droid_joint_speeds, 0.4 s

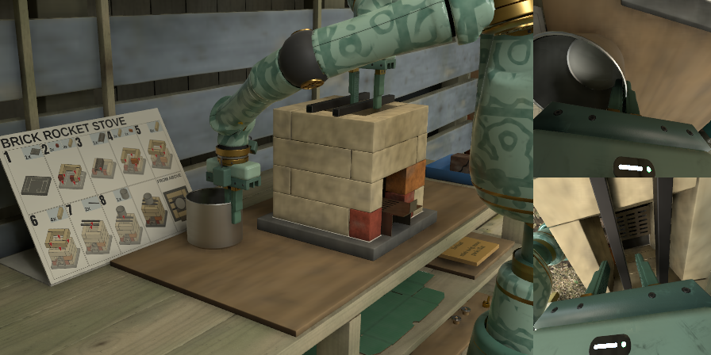R joints 103 11 -104 98 -109 92 -33, 405 5 302, 0 0 -100, 100 1 0, 46. L joints 75 25 -106 50 -108 72 -84, 559 265 78, 0 0 -100, -100 0 0, 3. Torso joints 425. Base. Camera -297 1232 528, 60 -75 -27, -78 -62 0

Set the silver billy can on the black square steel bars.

[0.16, 0.18, 0.06, 0.16, 0.09, 0.10, -0.08, 0.59, 0.35, 0.30, -0.07, 0.64, -0.10, 0.23, 0.23, 1.00, 0.000, 0.000, 0.000, 0.000]
